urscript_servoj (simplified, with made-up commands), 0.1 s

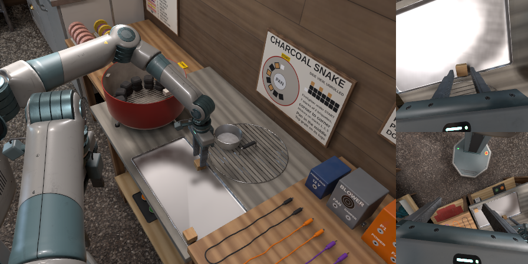R joints 114 26 -76 123 -58 98 -78, 380 -81 442, 0 0 -100, 0 100 0, 128. L joints 91 51 -118 86 94 -62 58, 621 403 55, 0 0 -100, -41 91 0, 51. Torso joints 676. Base. Camera 578 -454 1034, 3 72 -70, 100 -1 3
right: servoj([1.9831, 0.4458, -1.3337, 2.1507, -1.0190, 1.7042, -1.3565])
right: rq_move(0)
left: servoj([1.5805, 0.8881, -2.0660, 1.4933, 1.6322, -1.0827, 1.0131])
left: rq_move(153)
set_torso([0.676])
set_base([0.000, 0.000, 0.0000])

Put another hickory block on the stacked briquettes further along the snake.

right: servoj([1.9820, 0.4457, -1.3344, 2.1485, -1.0200, 1.7049, -1.3581])
left: servoj([1.5558, 0.8773, -2.0649, 1.4716, 1.6286, -1.0649, 1.0055])
